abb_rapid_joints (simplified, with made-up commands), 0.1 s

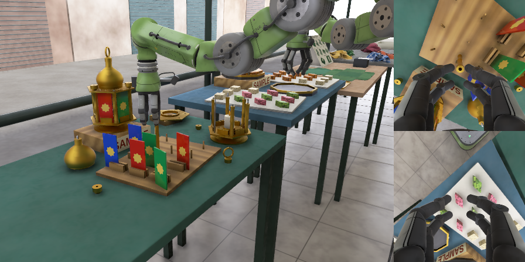R joints 40 -18 79 53 118 150 26, 392 -461 202, 0 0 -100, 61 79 0, 28, tips 19 -22 146, 18 22 146, -18 22 146, -18 -22 146. L joints -2 37 4 62 134 129 81, 623 171 116, -1 -1 -100, -58 82 0, 18, tips 19 17 146, 18 -17 146, -18 -17 145, -18 16 145. Torso joints 790. Base. Camera -38 878 422, 54 -77 -34, -82 -57 0
T_ROB_R: MoveAbsJ [40.2,-18.4,79.2,52.8,118.1,149.9,25.5], v10, fine, tool0;
T_ROB_R: g_MoveTo 28.4;
T_ROB_R: Set_thumb [18.8,-22.2,146.4];
T_ROB_R: Set_index [18.4,22.3,146.5];
T_ROB_R: Set_middle [-18.4,22.2,146.4];
T_ROB_R: Set_ring [-18.4,-22.1,146.4];
T_ROB_L: MoveAbsJ [-2.5,36.8,4.0,61.7,134.2,128.9,81.5], v10, fine, tool0;
T_ROB_L: g_MoveTo 18.1;
T_ROB_L: Set_thumb [18.5,17.2,145.7];
T_ROB_L: Set_index [18.4,-17.0,145.5];
T_ROB_L: Set_middle [-18.4,-17.3,145.4];
T_ROB_L: Set_ring [-18.4,16.3,145.3];
Set_torso [790.4];
Set_base [0.0,0.0,0.0];

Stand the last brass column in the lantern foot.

T_ROB_R: g_MoveTo 28.7;
T_ROB_R: Set_thumb [18.1,-22.6,146.3];
T_ROB_R: Set_index [18.4,22.6,146.5];
T_ROB_R: Set_middle [-18.4,22.9,146.4];
T_ROB_R: Set_ring [-18.4,-21.9,146.4];
T_ROB_L: MoveAbsJ [-2.5,37.0,2.8,60.9,136.2,125.8,83.4], v80, fine, tool0;
T_ROB_L: g_MoveTo 0.0;
T_ROB_L: Set_thumb [18.5,5.2,141.7];
T_ROB_L: Set_index [18.4,0.0,139.5];
T_ROB_L: Set_middle [-18.4,-0.3,139.4];
T_ROB_L: Set_ring [-18.4,-0.7,139.3];
Set_base [0.0,0.1,0.0];
